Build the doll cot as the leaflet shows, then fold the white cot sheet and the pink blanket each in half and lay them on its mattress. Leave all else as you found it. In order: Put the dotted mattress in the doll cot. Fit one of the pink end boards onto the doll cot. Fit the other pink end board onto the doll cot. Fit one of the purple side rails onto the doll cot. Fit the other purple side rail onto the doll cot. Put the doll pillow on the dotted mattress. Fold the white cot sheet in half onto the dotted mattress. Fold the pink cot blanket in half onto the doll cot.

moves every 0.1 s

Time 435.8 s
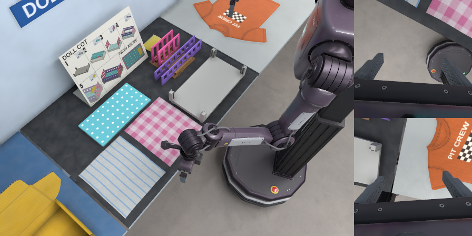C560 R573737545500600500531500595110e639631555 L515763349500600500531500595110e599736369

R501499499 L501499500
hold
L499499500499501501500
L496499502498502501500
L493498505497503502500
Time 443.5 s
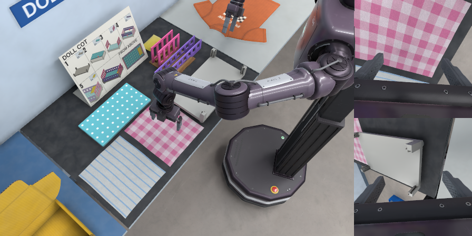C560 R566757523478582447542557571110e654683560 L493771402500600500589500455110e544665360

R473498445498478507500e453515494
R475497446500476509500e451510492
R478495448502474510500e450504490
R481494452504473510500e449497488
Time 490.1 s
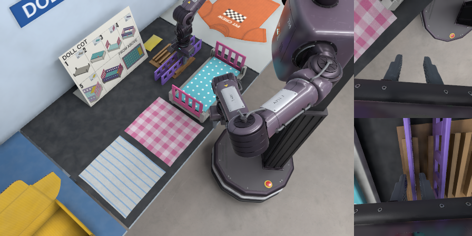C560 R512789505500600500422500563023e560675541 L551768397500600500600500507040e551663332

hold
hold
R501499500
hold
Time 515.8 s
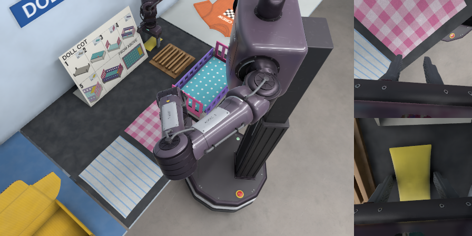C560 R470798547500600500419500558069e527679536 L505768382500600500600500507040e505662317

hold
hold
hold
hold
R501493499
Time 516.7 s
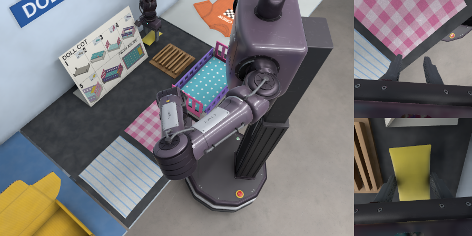C560 R470785547500600500419500558063e531673540 L505768382500600500600500507040e505662317

R501448499e510475509
R502446499e511476508
R501448499
R501458499
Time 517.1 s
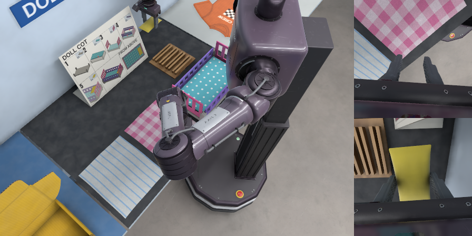C560 R470762547499600500419500558063e538662545 L505768382500600500600500507040e505662317

R501470499
R501484499
hold
hold
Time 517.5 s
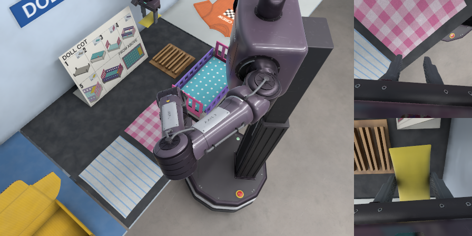C560 R470756547500600500419500558063e539660545 L505768382500600500600500507040e505662317

hold
hold
B500502499
B499507496
B498515491
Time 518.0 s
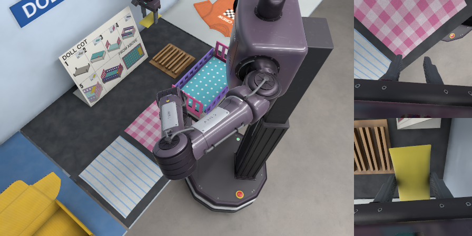C560 R471757546500600499419500559063e540660544 L505768381500600500600500506040e505662316

B498523486
B498530481
B497537477
B496543473
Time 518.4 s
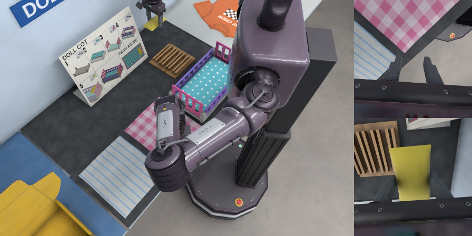C560 R478756539500600500422500563063e547660534 L503768373500600500600500501040e499662307

B496548469
B496553466
B496558464
B496562462
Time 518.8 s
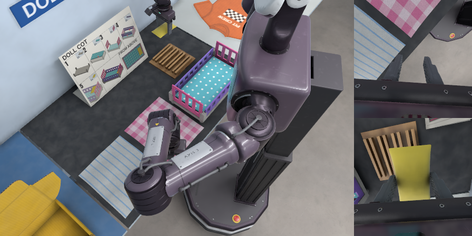C560 R491757527500600499429500571063e558660514 L498768358500600500600500491040e487662294

B496565459
B496566458
B496567458
B496567458
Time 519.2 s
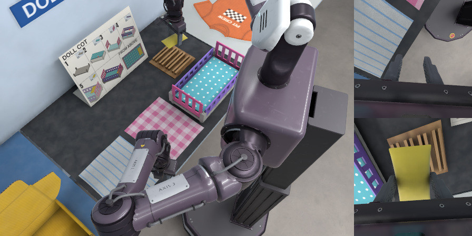C560 R504756508500600500439500579063e569660487 L490768340500600500598500478040e471662278

B496566458
B496565459
B495563461
B495559463
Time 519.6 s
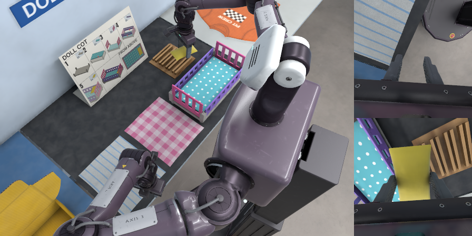C560 R514756488500600500449500586063e577660459 L479768324500600500594500466040e452662265

B496555466
B497550469
B497544472
B497538476
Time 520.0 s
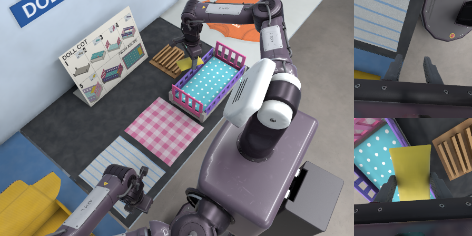C560 R520756472500600500458500591063e580660437 L469768311500600500590500456040e437662256

B497531480
B498524484
B498517489
B499509494
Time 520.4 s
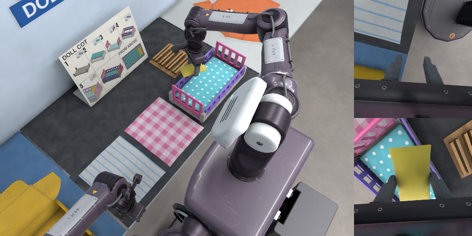C560 R523756464500600500463500593063e581660426 L464768306500600500588500452040e429662252

hold
hold
R506499503499494500500
R510496504499487499500
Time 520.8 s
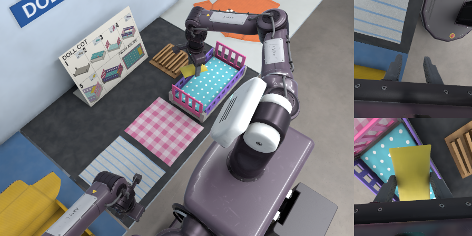C560 R525757464500600499460501592063e581660425 L464768307500600500588500452040e429662252

R515494507499479499500
R519493510499473498500
R521493511499470498500
R521493512499470498500
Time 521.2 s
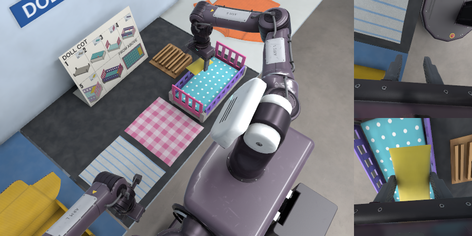C560 R532754469503600498428504570063e582658425 L464768306500600500588500452040e429662252

R522495512499470498500
R521496512499470498500
R520499512499470498500e491496501
R519503511499470497500e493499501
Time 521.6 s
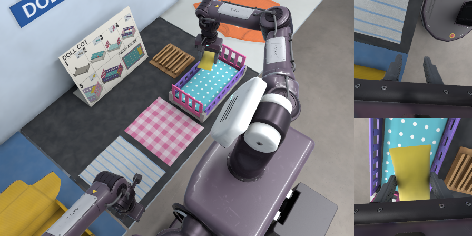C560 R541753475507600498405507530063e582657425 L464768306500600500588500452040e429662252

R518507510500469497500e495504501
R518511510500469497500e498508501
R517513511501470498500e500510501
R517514510501470498500e502512500
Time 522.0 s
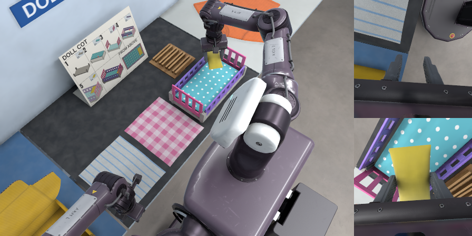C560 R549758481511599502402511483063e583659425 L464768306500600500588500452040e428662252

R517514510501470498500
R516514510502470498500
R516513510502470498500e506510499
R516514510502471498500e507512499
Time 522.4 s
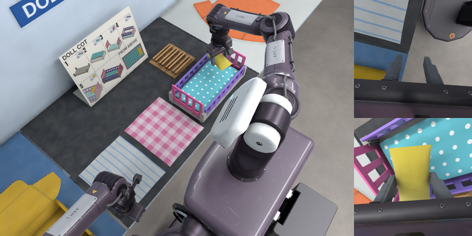C560 R556765486512599509420515442063e586663424 L464768306500600500588500452040e429663252

R513511508501477498500
R509507505501484499500
R503503501501491500500
hold
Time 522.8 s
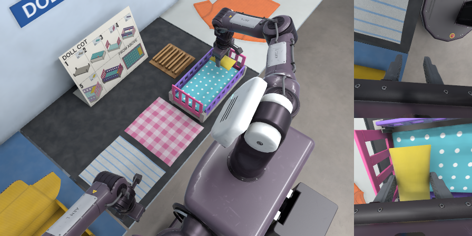C560 R560769489511598514438517423063e588665424 L464768306500600500588500452040e429662252

R500498498
hold
R501499499500500500500
R502505500
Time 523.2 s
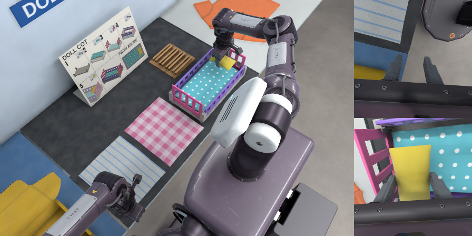C560 R560769489511598514439518423063e588665424 L464768306500600500588500452040e429662252

R504512502
R505521504
R506526505
R505522504
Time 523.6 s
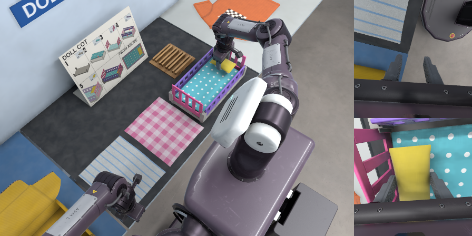C560 R562778491511598513439517423063e583670425 L464768306500600500588500452040e429662252

R504515502e490515500
R503509500
R502505499
R500501499
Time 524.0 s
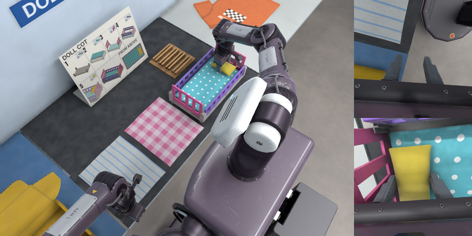C560 R564784492511598514439517423063e581674424 L464768306500600500588500452040e429662252

hold
hold
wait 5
R500498497500500500510 L499500500
R500497497500500500507 L497501502
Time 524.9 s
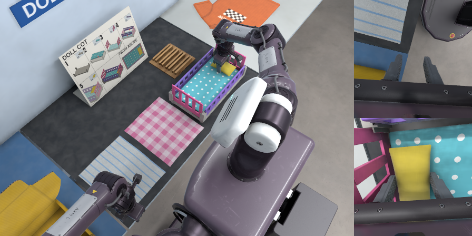C560 R563784492511598514439517423063e581674424 L464768306500600500588500452040e429662252

L494502504500501500500
R500497499 L492503507500502500500
R500497499 L489504510500502500500
R500495498 L486505512500502500497
